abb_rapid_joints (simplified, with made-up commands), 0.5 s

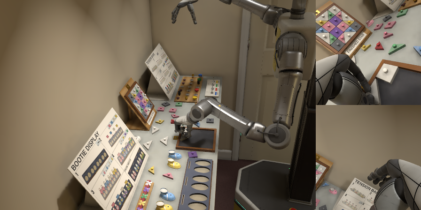R joints 103 43 -55 88 -109 98 -117, 624 -11 518, 5 0 -100, 100 0 5, 104, tips 9 -10 133, 25 112 135, 7 113 135, -11 113 131. L joints -1 40 -7 117 43 -64 -2, 534 376 21, 5 -2 -100, -91 42 -6, 0, tips 18 -39 122, 19 -62 124, 7 -47 75, -11 -44 67. Torso joints 768. Camera 195 1583 880, 32 -82 -47, -94 -33 -6
T_ROB_R: MoveAbsJ [102.8,42.7,-55.3,88.1,-109.5,98.1,-116.8], v10, fine, tool0;
T_ROB_R: g_MoveTo 103.7;
T_ROB_R: Set_thumb [8.8,-9.9,133.1];
T_ROB_R: Set_index [24.9,112.2,134.9];
T_ROB_R: Set_middle [6.5,112.7,135.3];
T_ROB_R: Set_ring [-11.4,113.1,131.4];
T_ROB_L: MoveAbsJ [-1.1,40.5,-7.2,116.7,42.9,-64.1,-2.4], v10, fine, tool0;
T_ROB_L: g_MoveTo 0.0;
T_ROB_L: Set_thumb [17.7,-38.9,122.4];
T_ROB_L: Set_index [18.8,-61.6,124.2];
T_ROB_L: Set_middle [7.2,-47.2,75.2];
T_ROB_L: Set_ring [-11.2,-44.2,66.9];
Set_torso [767.7];

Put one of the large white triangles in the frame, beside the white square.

T_ROB_L: MoveAbsJ [-0.9,40.3,-7.4,116.2,42.8,-63.9,-2.6], v10, fine, tool0;
T_ROB_L: g_MoveTo 0.8;
T_ROB_L: Set_thumb [17.7,-37.6,122.3];
T_ROB_L: Set_index [18.9,-62.5,123.9];
T_ROB_L: Set_middle [7.1,-47.4,74.7];
T_ROB_L: Set_ring [-11.2,-44.2,67.1];
